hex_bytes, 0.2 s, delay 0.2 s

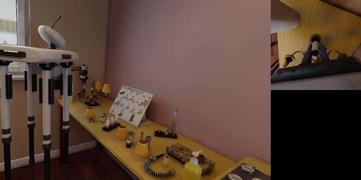R -609 423 2210, 0 100 1, 38 -1 92, 26. Base. Camera 637, 2 19 98, 100 -9 0

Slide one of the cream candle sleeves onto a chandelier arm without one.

801800821800800800C9B800800800
